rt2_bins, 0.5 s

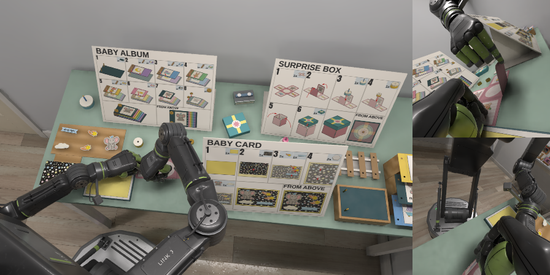R 418 -59 76, 0 -21 -98, -83 55 -12, 0, tips 21 43 81, 18 43 123, 6 44 75, -10 40 66, -22 38 59. L 429 36 12, 40 -34 -85, -75 41 -52, 0, tips 21 -44 80, 17 -47 124, 6 -44 75, -10 -40 66, -22 -39 59. Base. Camera 220 -366 1147, 35 22 -91, 54 -84 0

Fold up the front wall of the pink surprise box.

0 167 147 126 128 128 128 255 128 128 128 128 131 130 128 128 128 128 128 128 128 128 128 129 128 128 128 128 128 255 128 128 128 128 128 128 128 128 128 128 128 128 128 128 128 128 128 128
